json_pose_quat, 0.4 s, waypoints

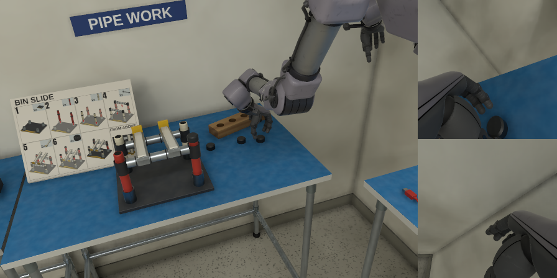R 606 -246 1099, -6 -19 -98, 86 -50 4, 96, tips 15 -12 123, 26 105 124, 5 106 125, -16 106 122, -40 102 103. L 525 215 889, 0 0 -100, -50 87 0, 45, tips 15 -16 125, 23 -76 126, 5 -77 126, -11 -40 66, -27 -38 59. Base. Camera -523 570 1558, 84 -12 -53, -20 -98 -9
{"right": {"position": [0.606, -0.246, 1.099], "rotation": [0.069, 0.864, 0.493, -0.076], "gripper": 0.096, "thumb": [0.015, -0.012, 0.123], "index": [0.026, 0.105, 0.124], "middle": [0.005, 0.106, 0.125], "ring": [-0.016, 0.106, 0.122], "little": [-0.040, 0.102, 0.103]}, "left": {"position": [0.525, 0.215, 0.889], "rotation": [0.000, 0.259, -0.966, 0.001], "gripper": 0.045, "thumb": [0.015, -0.016, 0.125], "index": [0.023, -0.076, 0.126], "middle": [0.005, -0.077, 0.126], "ring": [-0.011, -0.040, 0.066], "little": [-0.027, -0.038, 0.059]}, "base": [0.000, 0.000, 0.000]}

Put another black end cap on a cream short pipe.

{"left": {"position": [0.525, 0.215, 0.866], "rotation": [0.000, 0.259, -0.966, 0.002], "gripper": 0.030, "thumb": [0.015, -0.023, 0.125], "index": [0.022, -0.066, 0.126], "middle": [0.005, -0.069, 0.126], "little": [-0.027, -0.038, 0.060]}}
